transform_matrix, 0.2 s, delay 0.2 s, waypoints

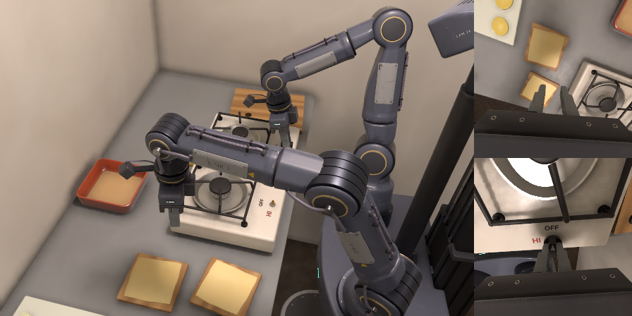R 300 -269 98, -26 2 -96, -8 -100 0, 12. L 526 152 215, 0 0 -100, 16 -99 0, 26. Base. Camera 331 791 1008, 8 -72 -68, -99 -14 3
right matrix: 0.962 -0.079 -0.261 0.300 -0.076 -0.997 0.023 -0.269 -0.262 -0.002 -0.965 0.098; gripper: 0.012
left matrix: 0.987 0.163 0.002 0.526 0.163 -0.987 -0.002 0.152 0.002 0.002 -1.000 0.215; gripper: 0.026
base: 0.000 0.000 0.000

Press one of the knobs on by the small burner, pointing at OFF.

right matrix: 0.961 -0.094 -0.260 0.300 -0.090 -0.996 0.028 -0.268 -0.261 -0.004 -0.965 0.090; gripper: 0.000
left matrix: 0.986 0.165 0.008 0.527 0.165 -0.986 0.001 0.151 0.008 0.000 -1.000 0.215
